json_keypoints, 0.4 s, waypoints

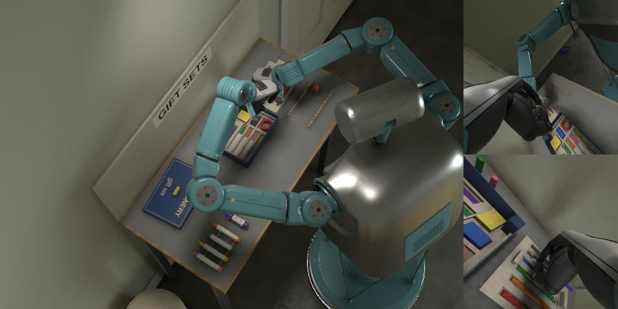R 607 31 24, 3 -11 -99, 94 35 -1, 0, tips 18 37 106, 19 53 108, 7 44 65. L 453 145 251, 0 1 -100, -13 99 1, 8, tips 18 -31 107, 18 -63 108, 7 -44 74. Base. Camera -231 645 1799, 36 -19 -91, -59 -80 -7
{"right": {"points": [603.3, 43.4, 143.7, 597.6, 27.2, 24.5, 616.3, 34.2, 24.3], "thumb": [17.8, 36.7, 106.3], "index": [19.4, 53.1, 108.2], "middle": [6.6, 43.7, 65.2]}, "left": {"points": [453.0, 144.4, 370.5, 450.9, 158.9, 250.6, 454.5, 131.6, 250.4], "thumb": [17.8, -30.7, 106.9], "index": [18.0, -62.9, 107.8], "middle": [6.7, -43.6, 73.7]}, "base": [0.0, 0.0, 0.000]}

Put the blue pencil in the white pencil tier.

{"right": {"points": [605.1, 43.4, 141.9, 599.7, 27.5, 22.6, 618.8, 34.6, 22.6], "thumb": [18.5, 40.0, 104.5], "index": [20.0, 49.4, 106.1], "middle": [6.6, 43.7, 65.1]}, "left": {"points": [452.9, 144.5, 370.6, 450.8, 158.9, 250.7, 454.4, 131.6, 250.5], "thumb": [17.8, -30.5, 107.0], "index": [18.0, -63.0, 107.9], "middle": [6.7, -43.7, 73.3]}, "base": [-0.1, -0.1, 0.000]}
